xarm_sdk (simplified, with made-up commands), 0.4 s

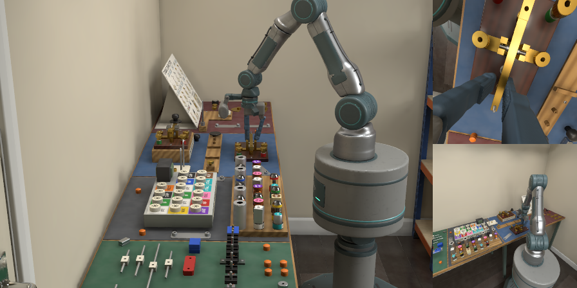R 376 -280 807, 0 0 -100, 99 -16 0, 18. Base. Camera 797 2186 1626, -11 -94 -32, -99 12 -1
arm.set_servo_cartesian([375.6, -279.6, 807.5, 179.8, -0.3, 80.9])
arm.set_gripper_position(173)
base.move(0.0, 0.0, 0.0)

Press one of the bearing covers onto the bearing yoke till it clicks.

arm.set_servo_cartesian([387.6, -269.6, 837.9, 179.2, 1.5, 83.6])
arm.set_gripper_position(201)
